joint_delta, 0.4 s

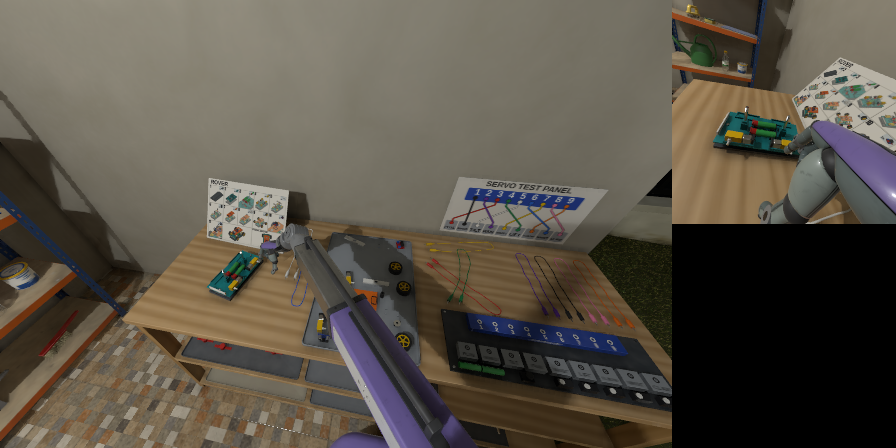R joints -36 83 231 34 -55 -26, 618 559 924, -27 20 -94, 56 82 2, 43, tips 15 5 122, 16 90 122, 6 36 87, -8 32 78, -19 32 71. Torso joints 691. Base. Camera 40 187 1679, 75 13 -65, 17 -99 0

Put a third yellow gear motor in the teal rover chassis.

R529503488540347197499t500500500i500500500m500500500r500500500l500500500 B500500500
